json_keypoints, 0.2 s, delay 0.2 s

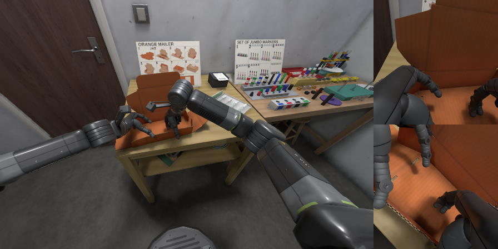R 540 -51 831, -30 -7 -95, 91 26 -31, 84, tips 16 -3 124, 24 96 124, 5 94 124, -10 40 66, -21 39 60. L 583 56 849, 18 -69 -70, -97 -22 -3, 96, tips 29 39 104, 21 -65 126, 6 -123 120, -15 -130 110, -36 -119 90. Base. Head -12 36. Camera 153 -16 1268, 68 -17 -71, -21 -98 3
{"right": {"points": [576.3, -43.0, 945.0, 492.5, -64.4, 847.0, 587.3, -37.4, 814.9], "thumb": [16.0, -3.3, 124.4], "index": [24.5, 96.4, 124.4], "middle": [5.1, 94.4, 124.4], "ring": [-9.6, 39.7, 65.9], "little": [-21.1, 39.3, 59.6]}, "left": {"points": [562.1, 138.8, 932.9, 526.9, 43.0, 847.2, 640.0, 68.6, 850.7], "thumb": [28.6, 38.7, 103.6], "index": [20.7, -64.5, 125.8], "middle": [5.9, -123.3, 119.9], "ring": [-15.2, -130.3, 110.1], "little": [-36.5, -118.8, 89.6]}, "base": [0.0, 0.0, 0.000], "head": [-0.213, 0.637]}

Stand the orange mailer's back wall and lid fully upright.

{"right": {"points": [577.8, -43.1, 919.9, 486.4, -67.9, 829.2, 580.4, -41.5, 788.8], "thumb": [15.7, -3.8, 124.3], "index": [25.4, 98.1, 124.7], "middle": [5.3, 96.6, 124.9], "ring": [-9.6, 39.8, 65.9], "little": [-20.9, 39.3, 59.4]}, "left": {"points": [561.3, 135.1, 925.3, 531.2, 41.3, 835.5, 643.7, 68.0, 844.8], "thumb": [15.3, 36.3, 105.6], "index": [20.8, -65.3, 125.8], "middle": [0.8, -117.1, 126.1], "ring": [-14.6, -129.6, 110.7], "little": [-36.5, -118.7, 89.8]}, "head": [-0.211, 0.637]}
